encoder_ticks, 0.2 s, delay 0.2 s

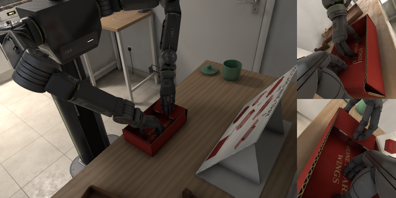R joints 93 20 -139 86 -41 8 132, 507 -36 15, 0 0 -100, 33 94 0, 41, tips 12 10 105, 18 64 105, 3 63 105, -11 64 102, -24 65 92. L joints 97 39 -138 106 18 -7 71, 481 100 55, 8 -10 -99, -52 85 -13, 78, tips 12 6 104, 18 -81 105, 4 -88 104, -10 -86 101, -23 -83 89. Torso joints 798. Base. Camera 956 -490 682, -55 57 -61, 77 63 -10
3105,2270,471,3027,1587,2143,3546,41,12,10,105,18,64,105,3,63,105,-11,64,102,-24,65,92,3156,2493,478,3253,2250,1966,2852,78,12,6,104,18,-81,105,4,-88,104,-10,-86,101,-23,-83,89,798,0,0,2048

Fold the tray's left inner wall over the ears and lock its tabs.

3093,2270,475,3015,1585,2149,3540,35,13,16,104,18,61,106,3,66,106,-11,64,102,-24,65,92,3204,2347,365,3066,2171,2255,2896,70,12,6,104,18,-74,105,3,-78,105,-10,-77,102,-23,-76,92,797,0,0,2048
